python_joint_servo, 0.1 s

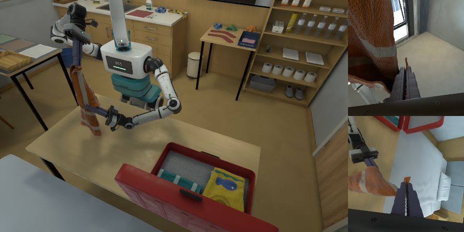R joints 129 13 -69 79 90 -93 -27, 485 34 510, 64 30 -71, 73 5 69, 4. L joints 59 47 -88 100 62 55 3, 523 51 278, 40 -67 62, 86 52 0, 3. Torso joints 264. Base. Camera 1075 787 968, -68 -27 -69, -40 92 3
right.servo_j([2.259, 0.221, -1.208, 1.385, 1.576, -1.631, -0.466])
right.gripper.move(0.004)
left.servo_j([1.030, 0.814, -1.538, 1.739, 1.088, 0.954, 0.053])
left.gripper.move(0.003)
torso.move(0.264)
base.move(0.000, 0.000, 0.000)

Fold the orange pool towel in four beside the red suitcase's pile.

right.servo_j([2.260, 0.221, -1.208, 1.385, 1.577, -1.632, -0.468])
right.gripper.move(0.002)
left.servo_j([1.029, 0.814, -1.538, 1.739, 1.088, 0.954, 0.052])
left.gripper.move(0.005)
